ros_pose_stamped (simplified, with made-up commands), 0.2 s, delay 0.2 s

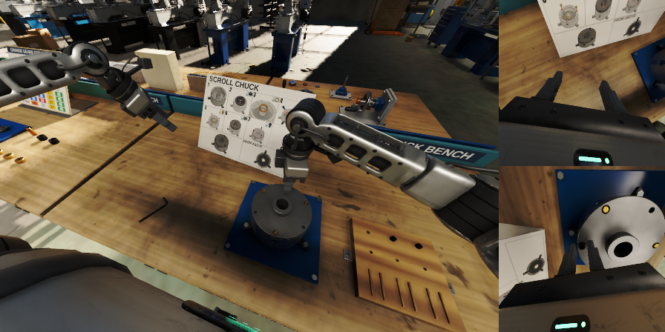R 424 16 111, -1 0 -100, -97 -24 1, 21. L 468 415 208, 40 -30 -86, -61 -80 0, 70. Base. Head 19 47. Camera 115 26 493, 65 22 -73, 32 -95 0
right_pose: {position: {x: 0.4240, y: 0.0156, z: 0.1112}, orientation: {x: 0.786, y: -0.618, z: -0.004, w: 0.001}}
right_gripper: {position: 0.0207}
left_pose: {position: {x: 0.4683, y: 0.4150, z: 0.2083}, orientation: {x: 0.915, y: -0.309, z: 0.247, w: 0.082}}
left_gripper: {position: 0.0700}
base: {forward: 0.0000, left: 0.0000, turn_left: 0.000}
head: {pan: 0.327, tilt: 0.820}

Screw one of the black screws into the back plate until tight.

right_pose: {position: {x: 0.4239, y: 0.0157, z: 0.1106}, orientation: {x: 0.974, y: -0.226, z: -0.002, w: 0.000}}
left_pose: {position: {x: 0.4682, y: 0.4150, z: 0.2084}, orientation: {x: 0.915, y: -0.309, z: 0.247, w: 0.082}}
base: {forward: -0.0001, left: 0.0000, turn_left: 0.000}
head: {pan: 0.326, tilt: 0.818}
